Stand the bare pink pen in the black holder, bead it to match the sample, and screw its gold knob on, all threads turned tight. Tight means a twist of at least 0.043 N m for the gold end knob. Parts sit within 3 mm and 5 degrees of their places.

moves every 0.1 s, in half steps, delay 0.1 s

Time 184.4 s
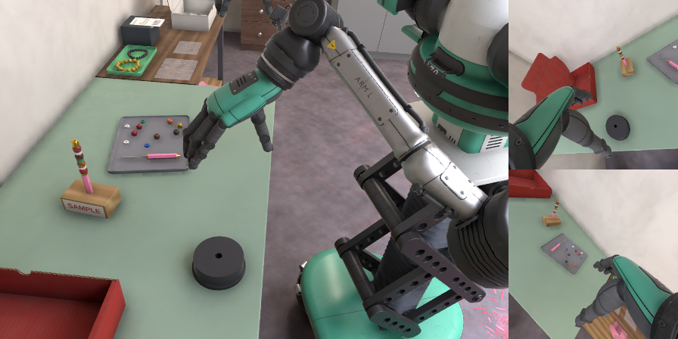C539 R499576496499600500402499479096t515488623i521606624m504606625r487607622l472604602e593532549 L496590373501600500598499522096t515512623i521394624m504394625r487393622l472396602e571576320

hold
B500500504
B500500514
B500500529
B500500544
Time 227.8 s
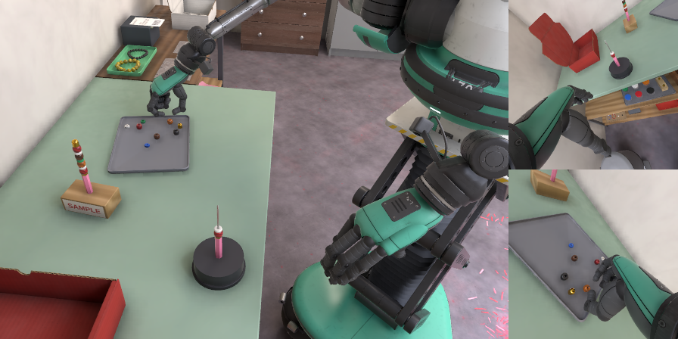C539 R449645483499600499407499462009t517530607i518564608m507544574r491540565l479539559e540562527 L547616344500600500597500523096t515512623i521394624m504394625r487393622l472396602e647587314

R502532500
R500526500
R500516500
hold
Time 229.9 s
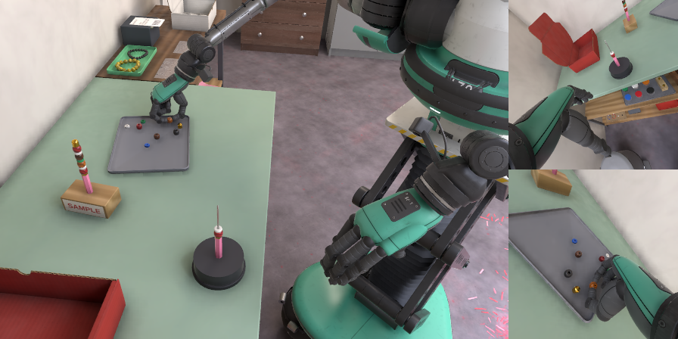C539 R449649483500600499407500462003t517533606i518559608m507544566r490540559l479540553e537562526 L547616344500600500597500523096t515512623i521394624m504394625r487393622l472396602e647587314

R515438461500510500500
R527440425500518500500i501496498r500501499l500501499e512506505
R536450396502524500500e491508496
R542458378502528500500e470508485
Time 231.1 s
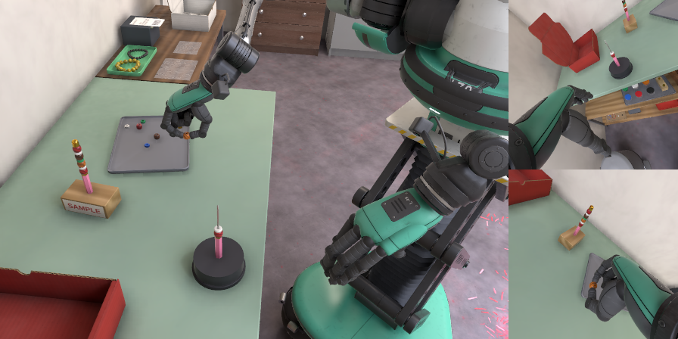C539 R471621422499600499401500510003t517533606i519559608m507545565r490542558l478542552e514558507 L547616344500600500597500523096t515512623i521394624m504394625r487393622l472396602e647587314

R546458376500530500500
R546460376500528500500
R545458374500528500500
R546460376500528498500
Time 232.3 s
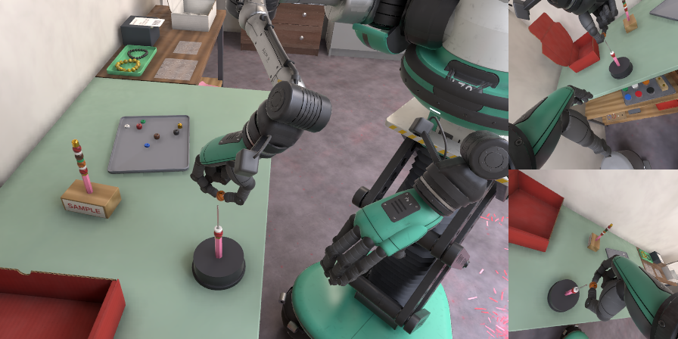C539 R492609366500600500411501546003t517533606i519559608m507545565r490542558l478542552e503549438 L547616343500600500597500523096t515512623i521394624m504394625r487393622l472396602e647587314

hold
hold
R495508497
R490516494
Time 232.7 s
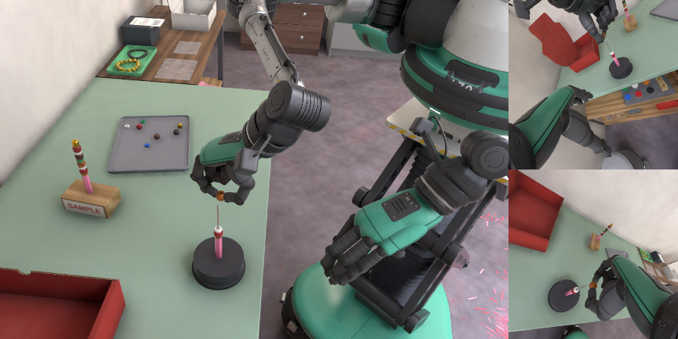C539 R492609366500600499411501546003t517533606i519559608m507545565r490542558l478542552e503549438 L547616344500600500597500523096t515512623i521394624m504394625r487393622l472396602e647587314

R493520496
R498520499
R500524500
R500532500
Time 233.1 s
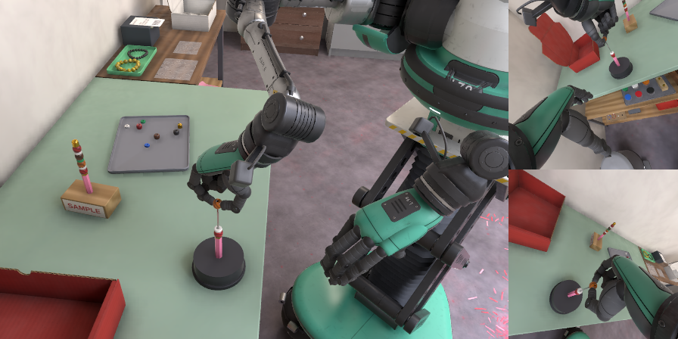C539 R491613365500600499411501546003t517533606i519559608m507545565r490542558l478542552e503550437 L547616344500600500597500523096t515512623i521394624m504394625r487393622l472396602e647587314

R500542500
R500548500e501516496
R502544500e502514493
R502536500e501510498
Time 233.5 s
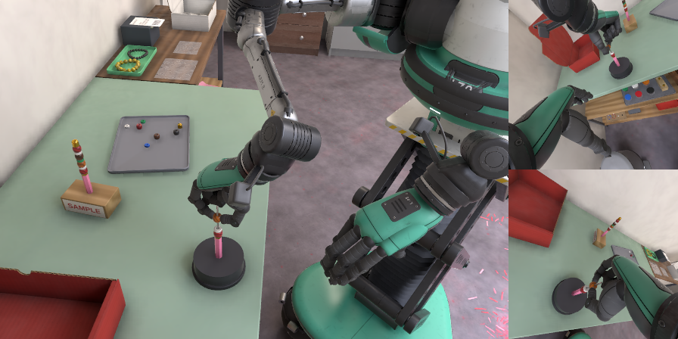C539 R491622365500600499411501547003t517533606i519559608m507545565r490542558l478542552e503554436 L547616344500600500597500523096t515512623i521394624m504394625r487393622l472396602e647587314

R502522500
hold
hold
hold
Rt501503499i500497499r500501500
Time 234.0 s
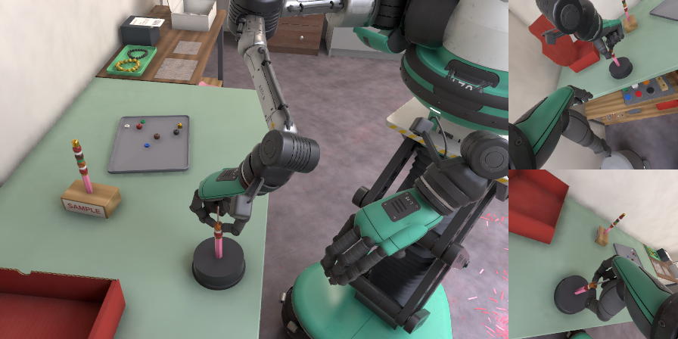C539 R491626365500600499411501546003t517533606i519559607m507545565r490542558l478542552e504556435 L547616344500600500597500523096t515512623i521394624m504394625r487393622l472396602e647587314

Rt500501500i500499500r500501500
Rt500499500i500501500r500499500
Rt500499500i500501500r500499500
Rt500498500i500502499
Rt500497501
Rt500498500i500502500
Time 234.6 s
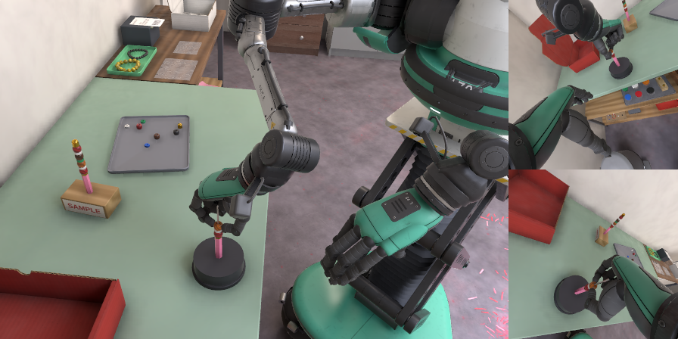C539 R491626365500600499411501546005t517532607i518560608m507545565r490541558l478541552e504556435 L547616344500600500597500523096t515512623i521394624m504394625r487393622l472396602e647587314

Rt500500499m500499503r500500502l500499501
R501498504t500501499m500499505l500500503
R508496517i500501500m500499507r500499506l501498505
R516494533m499500506l500500503
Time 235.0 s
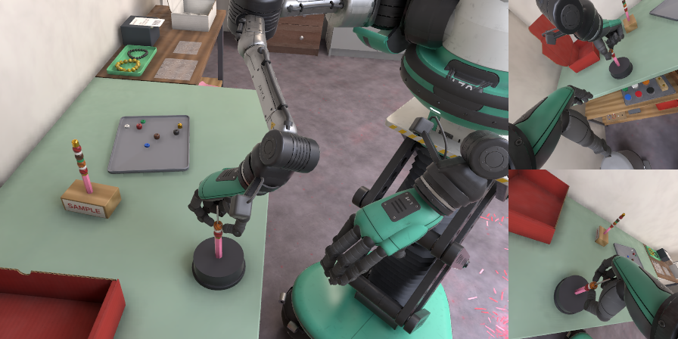C539 R491626365500600499411501546007t518531606i518562607m507544568r490541559l478541553e504556435 L547616344500600500597500523096t515512623i521394624m504394625r487393622l472396602e647587314

R523494552r500499504l500500502
R517494570r500500502l500500502
R489500591500498500500i499500500m500500501r500500502
R456508607500496500500e484492611
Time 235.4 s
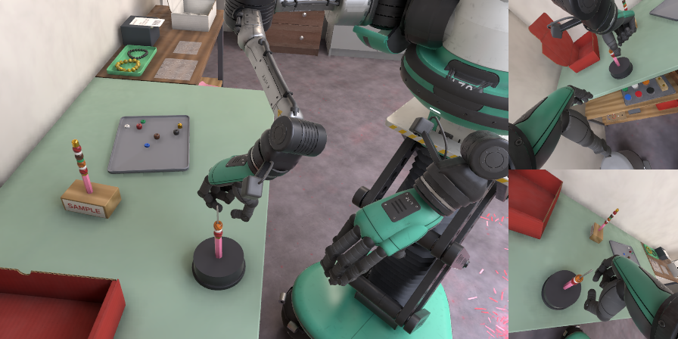C539 R494625375500600499411501546007t518531606i518563607m506544573r490540564l478540557e501555444 L547616343500600500597500523096t515512623i521394624m504394625r487393622l472396602e647587314

R436514617500494498500l500500501e492494628
R429516620501494498500e503500629
R427514621502494500500l501499501e514504626
R427516621e525506626
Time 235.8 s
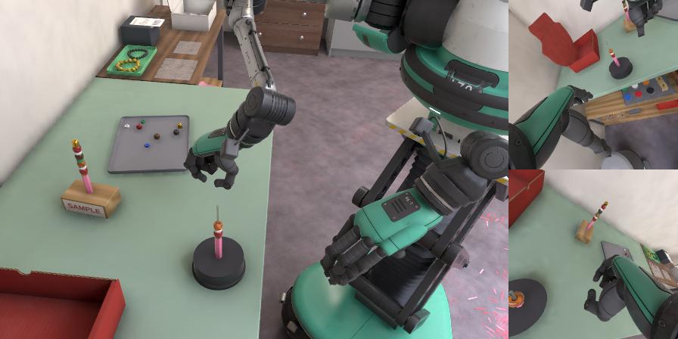C539 R483627397501600498410501543007t518531606i518563608m506543574r490540566l478540559e499554468 L547616344500600500597500523096t515512623i521394624m504394625r487393622l472396602e647587314

R426514619500496502500e535510617
R426516619500494502500
R425516621500494502500
R427518621500494500500
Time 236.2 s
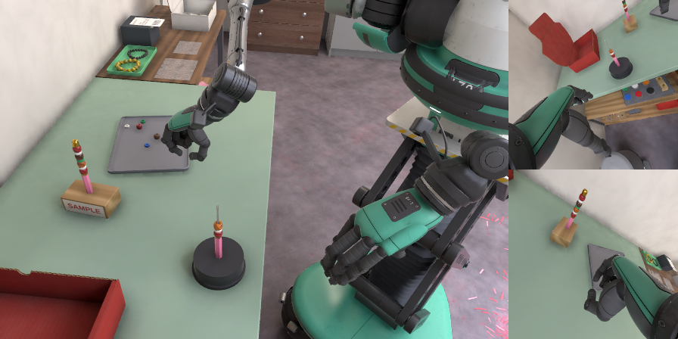C539 R468630421500600499408501540007t518531606i518563608m506543574r490540566l479539559e505556492 L547616343500600500597500523096t515512623i521394624m504394625r487393622l472396602e647587314

R426514619500494500500
R426514619500494502500
R427516621500494502500
R427516621500494502500e544512545
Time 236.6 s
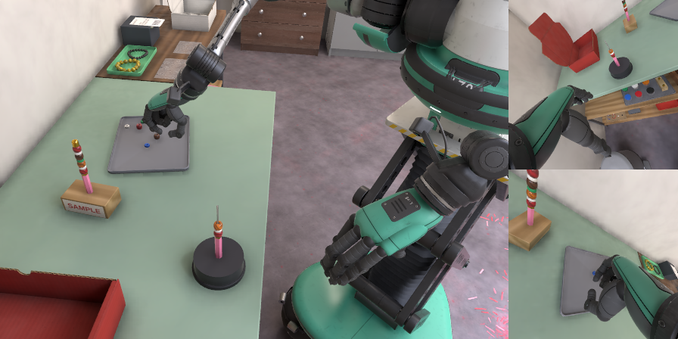C539 R453634445500600499406501535007t518531606i518563608m506543574r490540566l479539559e516559509 L547616344500600500597500523096t515512623i521394624m504394625r487393622l472396602e647587314

R426514619e537512532
R428518617500496502500
R436526602499496502500
R449540587500496500500
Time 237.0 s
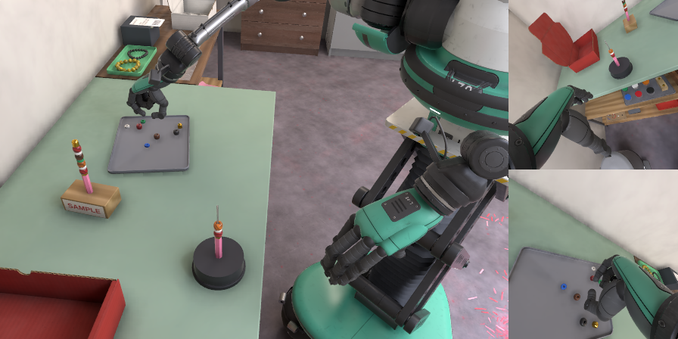C539 R438637469500600499405500532007t518531606i518563608m506543574r490540566l479539559e523561516 L547616344500600500597500523096t515512623i521394624m504394625r487393622l472396602e647587314

R467540558
R479534532
R493520512
hold
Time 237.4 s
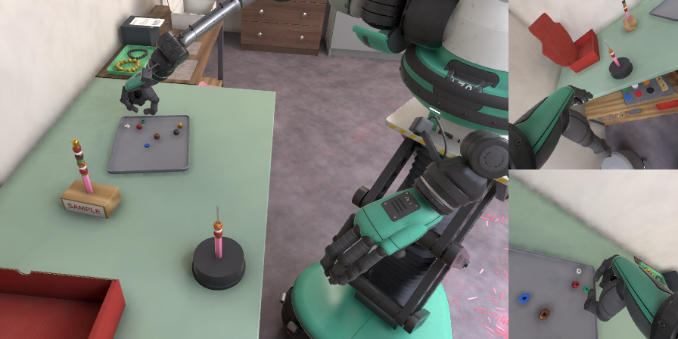C539 R430645483500600499405501530007t518531606i518563608m506543574r490540566l479539559e522561515 L547616344500600500597500523096t515512623i521394624m504394625r487393622l472396602e647587314

R500500500
hold
hold
R502514500
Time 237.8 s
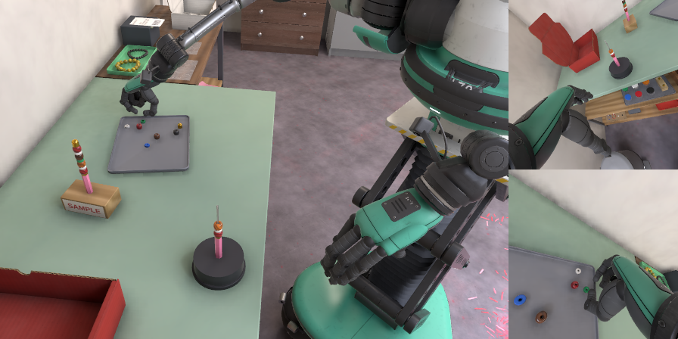C539 R430646483500600499405500530007t518531606i518563608m506543574r490540566l479539559e521561514 L547616344500600500597500523096t515512623i521394624m504394625r487393622l472396602e647587314

R504528499
R504534501
R502528500
R500516500
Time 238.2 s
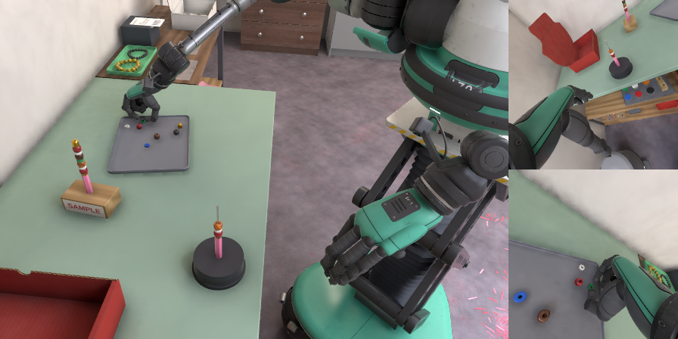C539 R431651483500600499405500530007t518531606i518563608m506543574r490540566l479539559e520561513 L547616344500600500597500523096t515512623i521394624m504394625r487393622l472396602e647587314

hold
hold
Rt500503501i500498501
Rt500505500i500496500
Ri500496501
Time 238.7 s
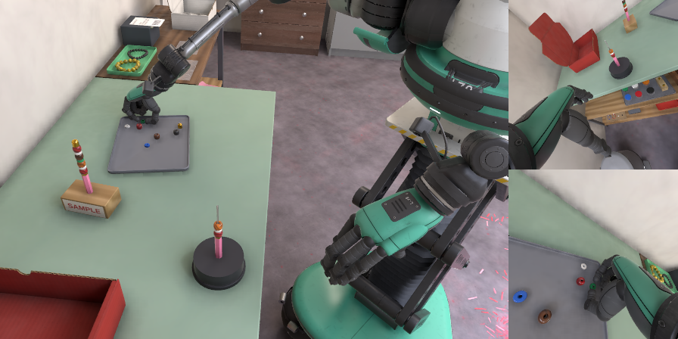C539 R430652483500600499405500530006t518532606i518563607m506543574r490540566l479539559e519561512 L547616344500600500597500523096t515512623i521394624m504394625r487393622l472396602e647587314

Ri501495501
Ri501495500
Rt500498499i500499499
Rt500501498i500498498m500500497r500500498l500500498
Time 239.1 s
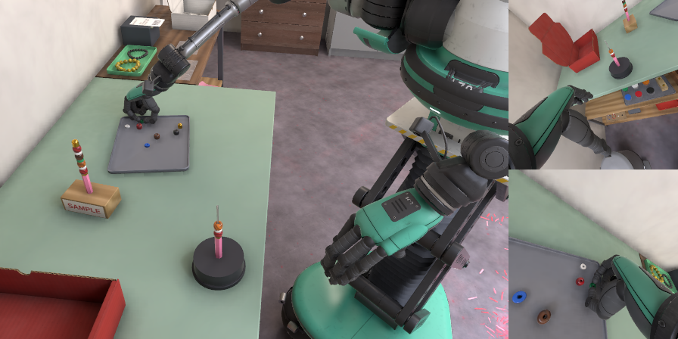C539 R430652483500600499405500530001t517535607i519558608m506543574r490540566l479539559e519561512 L547616344500600500597500523096t515512623i521394624m504394625r487393622l472396602e647587314

Rt501502498r500500497
Rt501504499i501497499m500500497l501500497
Ri500497499m500500497r500500497
Rm500500497r500500497l500500498
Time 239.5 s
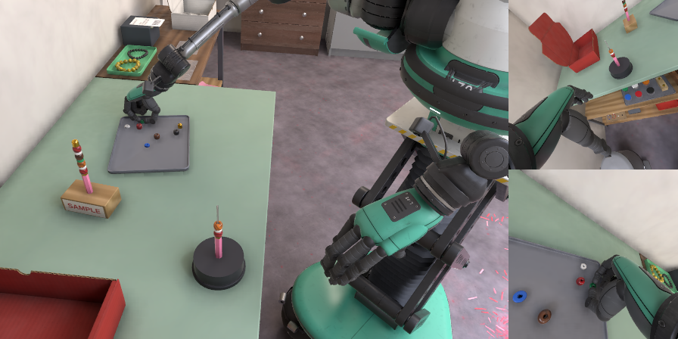C539 R430652483500600499405500530001t518534606i519558607m506543571r490540563l479539557e519561512 L547616344500600500597500523096t515512623i521394624m504394625r487393622l472396602e647587314

Rm500500497r500500497l500500498
Rm500500497r500500497l500500498
hold
R500492500m500501498r499501498l500501498
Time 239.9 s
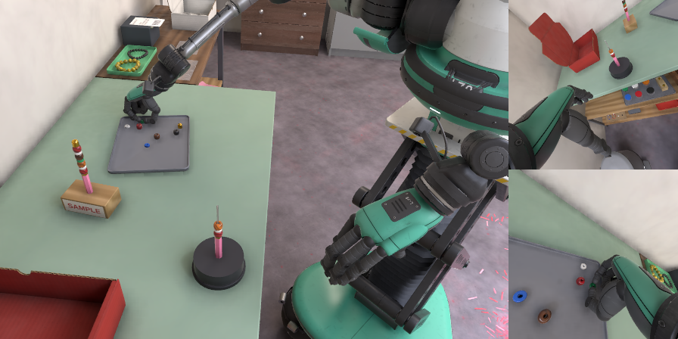C539 R431652483500600499405500530001t518535606i518558607m506544567r491540560l479539554e519561512 L547616344500600500597500523096t515512623i521394624m504394625r487393622l472396602e647587314

R500478500
R504458491498502500500
R511442477m500500499r500502499l500501499
R525438451500502500500
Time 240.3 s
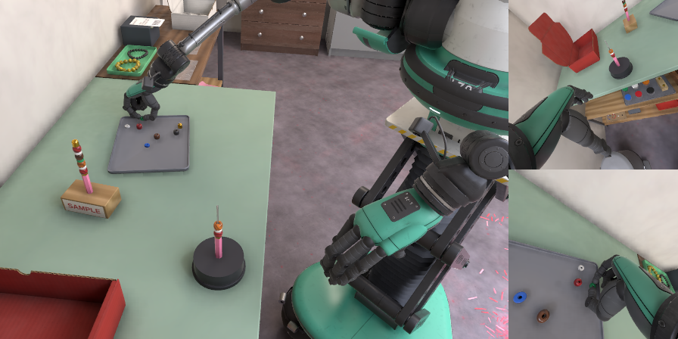C539 R431648483500600499405500531002t518535606i518558607m506545565r490540558l478540553e521561514 L547616344500600500597500523096t515512623i521394624m504394625r487393622l472396602e647587314

R540448420502504500500
R553458396
R556462385500504498500
R558462385500506498500
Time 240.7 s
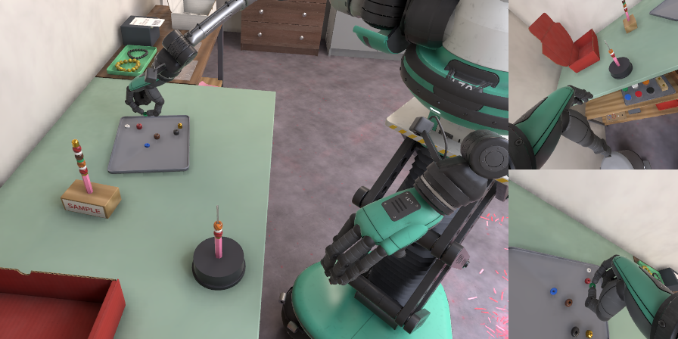C539 R438637469499600499406500533002t518535606i518558607m506544564r490542557l478541552e522560515 L547616344500600500597500523096t515512623i521394624m504394625r487393622l472396602e647587314

R560462382500506498500
R560462382500506500500
R560462382
R560462382501504498500e449482434
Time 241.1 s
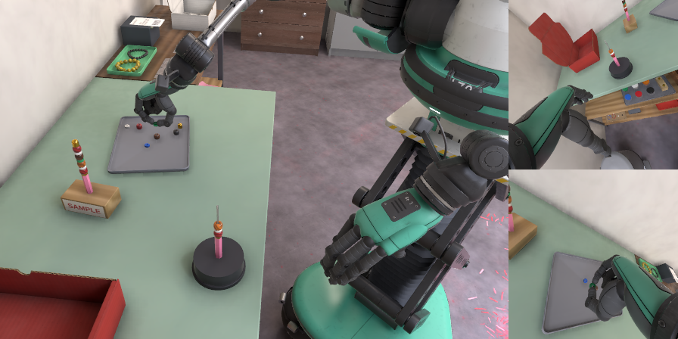C539 R450629446500600499407500537002t518535606i518558607m506544564r490542557l478541552e516559509 L547616344500600500597500523096t515512623i521394624m504394625r487393622l472396602e647587314

R560462384501506498500
R558458385500506500500
R560462384500504500500
R560462384500504498500
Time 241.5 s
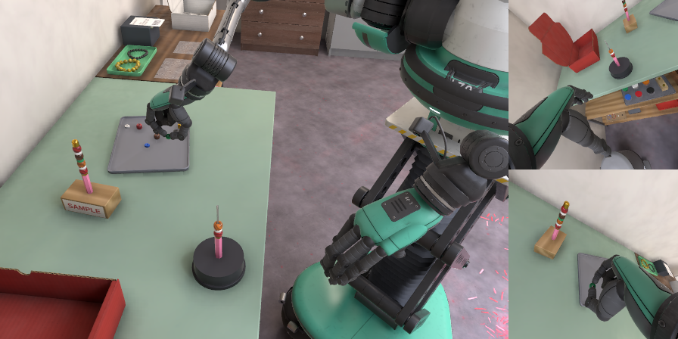C539 R462622423500600499408500540002t518535606i518558607m506544564r490542557l478541552e506556494 L547616344500600500597500523096t515512623i521394624m504394625r487393622l472396602e647587314

R558462385500506498500
R558462385500506500500e476476384
R558462385500504500500e485474380
R559462387500504500500
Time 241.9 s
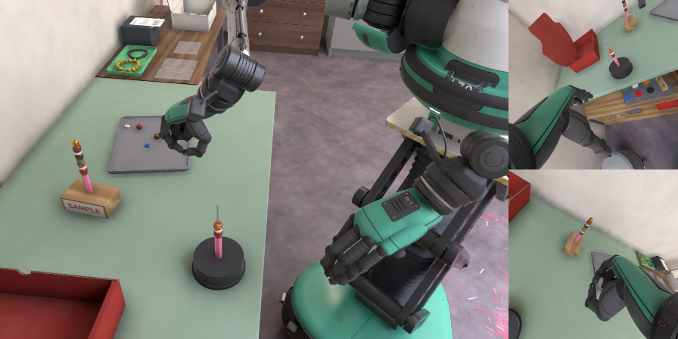C539 R474614400500600499410500544002t518535606i518558607m506544564r490542557l478541552e500552473 L547616344500600500597500523096t515512623i521394624m504394625r487393622l472396602e647587314

R557466389500504498500
R553476398500504498500
R548490410e518484403
R538504429e520476423
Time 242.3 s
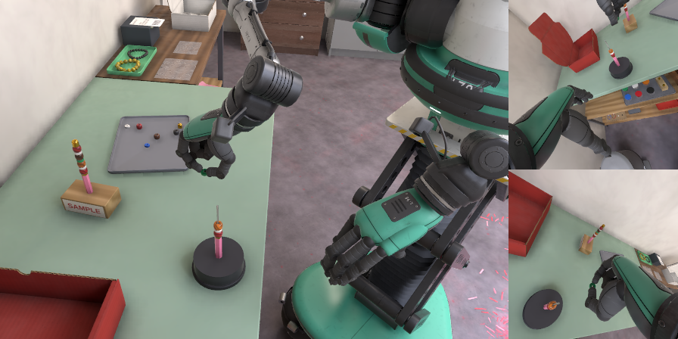C539 R486607377500600499411501546002t518535606i518558607m506544564r490542557l478541552e500549450 L547616344500600500597500523096t515512623i521394624m504394625r487393622l472396602e647587314

R526506448
R517506469
hold
hold
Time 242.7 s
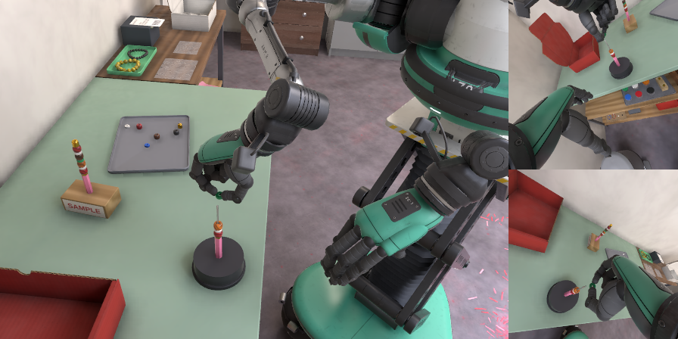C539 R492609366501600499411501546002t518535606i518558607m506544564r490542557l478541552e503547438 L547616343500600500597500523096t515512623i521394624m504394625r487393622l472396602e647587314

hold
hold
R496506499498500499500
R491514496495500497500
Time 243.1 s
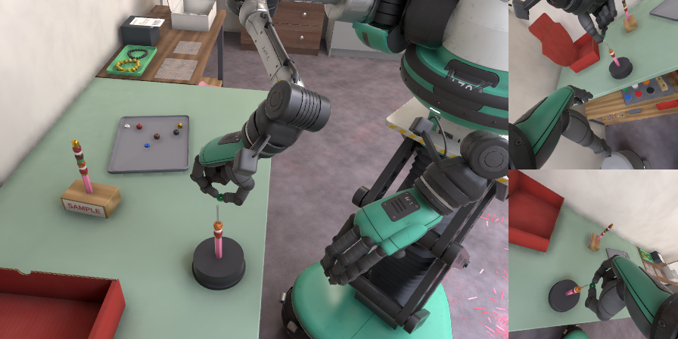C539 R492609366501600499411501546002t518535606i518558607m506544564r490542557l478541552e504547437 L547616344500600500597500523096t515512623i521394624m504394625r487393622l472396602e647587314

R491518498495500495500
R494516499
R498520500
R500524500
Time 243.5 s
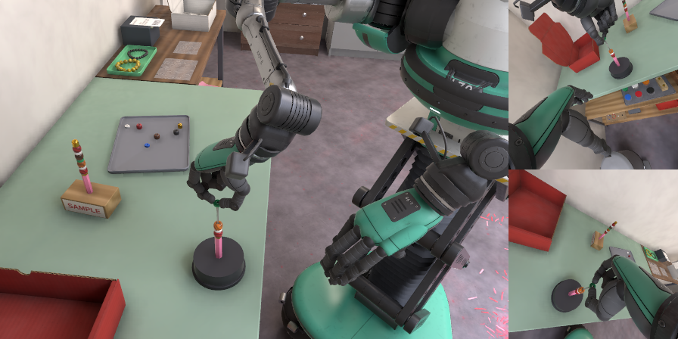C539 R491612365503600496412505546002t518535606i518558607m506544564r490542557l478541552e503549438 L547616344500600500597500523096t515512623i521394624m504394625r487393622l472396602e647587314

R502534500
R502538500
R502538500
R500530500
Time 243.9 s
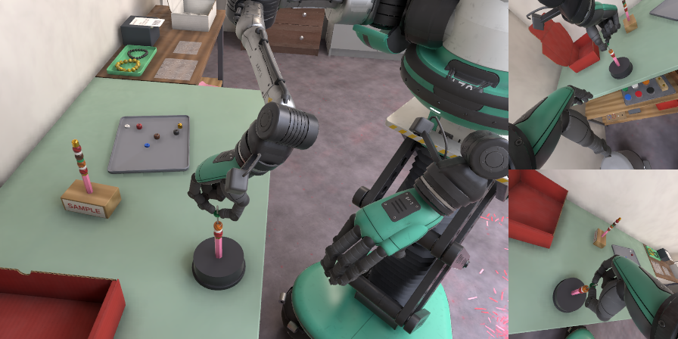C539 R491618365503600496411505546002t518535606i518558607m506544564r490542557l478541552e503552438 L547616344500600500597500523096t515512623i521394624m504394625r487393622l472396602e647587314

R500516500
R502506501
hold
hold
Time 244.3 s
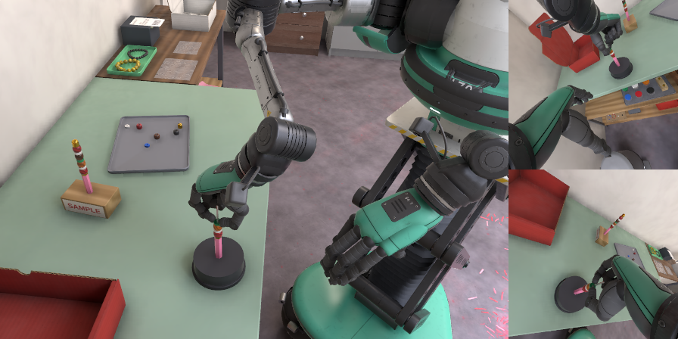C539 R491622365503600496411505546002t518535606i518558607m506544564r490542557l478541552e503554437 L547616344500600500597500523096t515512623i521394624m504394625r487393622l472396602e647587314

hold
hold
Rt500502499i500498499
Rt500500501i500499500
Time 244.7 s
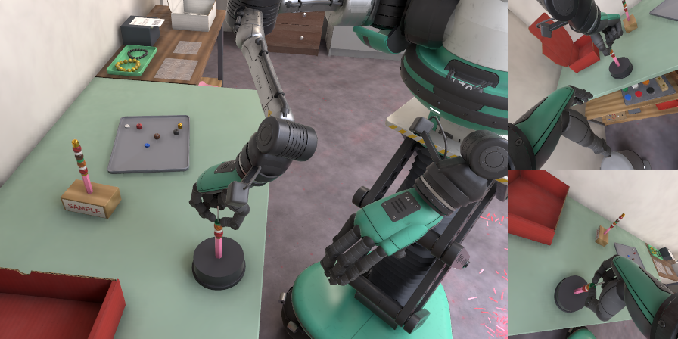C539 R491622365503600496411505546002t518535606i518558607m506544564r490542557l478541552e503554437 L547616344500600500597500523096t515512623i521394624m504394625r487393622l472396602e647587314

Rt500499500i500501500
Rt500498500i500502500
Rt500497501i500503500
Rt500496500i499505500m500500502r500499502l500500501
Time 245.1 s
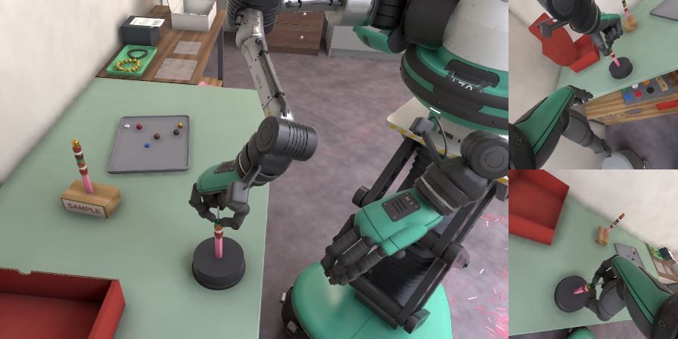C539 R491622365503600496411505546003t518534606i518559607m506544564r490542557l478541552e503554437 L547616344500600500597500523096t515512623i521394624m504394625r487393622l472396602e647587314

Rm500499505r500499504l500499504
Rm500499507l500499503
Rm500500506l501498503
Rm500500505r500500502l501499503
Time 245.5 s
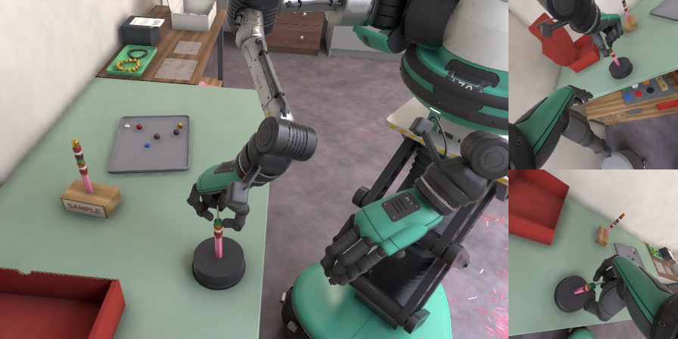C539 R491622365503600496411505546008t518530606i518564607m506543569r490541561l478540555e503554437 L547616344500600500597500523096t515512623i521394624m504394625r487393622l472396602e647587314

R504498507m500500502l501499503
R512496522m500500502r500500502e495488520
R518494541r500500502l500500502
R524494556r500500502
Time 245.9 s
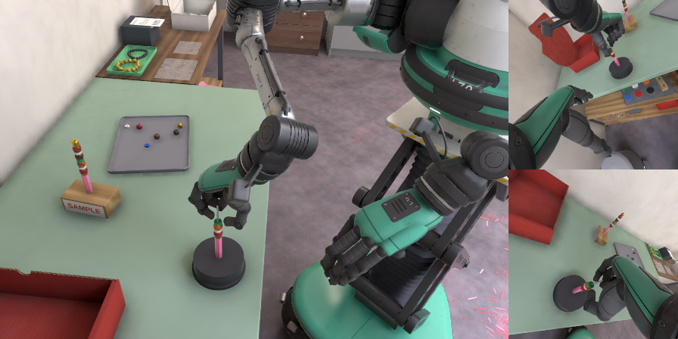C539 R492622367503600496412504546009t518530606i518564607m506543573r490541563l479539558e502553439 L547616343500600500597500523096t515512623i521394624m504394625r487393622l472396602e647587314

R510498574r500500502
R481506591
R454516606r500499501e489500606
R439520612502500501500e496502610
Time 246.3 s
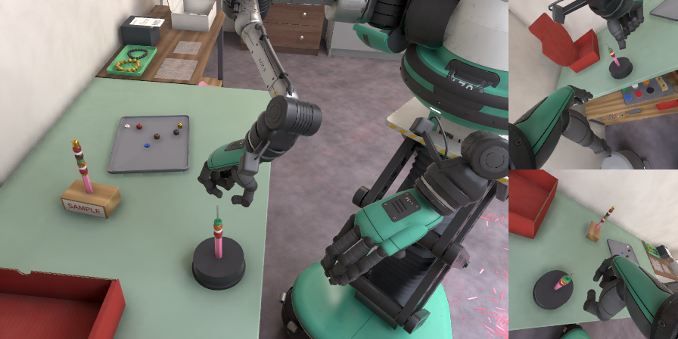C539 R493622381503600496411504546009t518530606i518564607m506543574r490541565l479539559e499552452 L547616343500600501597500523096t515512623i521394624m504394625r487393622l472396602e647587314

R433522613e505502612
R431522616
R431522616
R431522616502500501500
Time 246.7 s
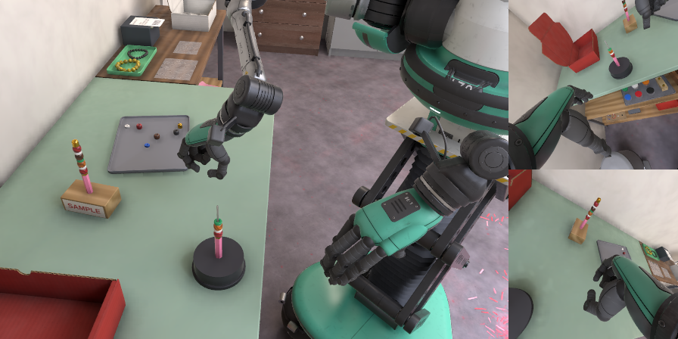C539 R480626403502600496411504546009t518530606i518564607m506543574r490540566l479539559e500553475 L547616344500600501597500523096t515512623i521394624m504394625r487393622l472396602e647587314

R431522616
R433522615
R433522613502502501500
R431522614
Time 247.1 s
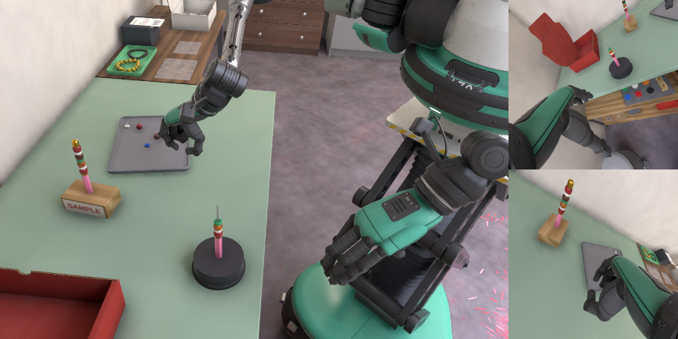C539 R466631426502600497411503546009t518530606i518564607m506543574r490540566l479539559e507557496 L547616344500600500597500523096t515512623i521394624m504394625r487393622l472396602e647587314

R431522614501500504500
R433524613501500504500
R441528603
R450538588
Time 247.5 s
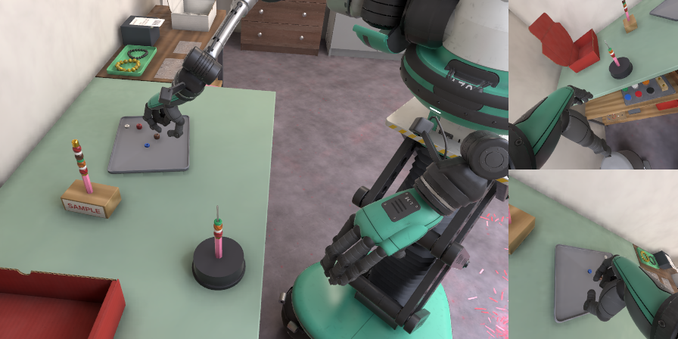C539 R452636449501600498411501546009t518530606i518564607m506543574r490540566l479539559e516559508 L547616344500600500597500523096t515512623i521394624m504394625r487393622l472396602e647587314

R464542564500500502500
R477538543
R489526521
R496512507
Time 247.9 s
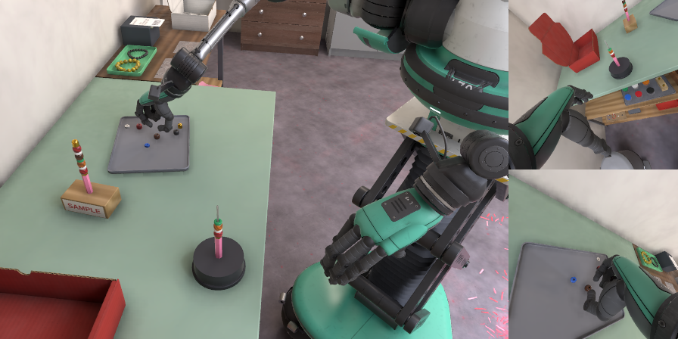C539 R444644464500600499411501546009t518530606i518564607m506543574r490540566l479539559e518560511 L547616344500600500597500523096t515512623i521394624m504394625r487393622l472396602e647587314

hold
hold
hold
hold
R502514501
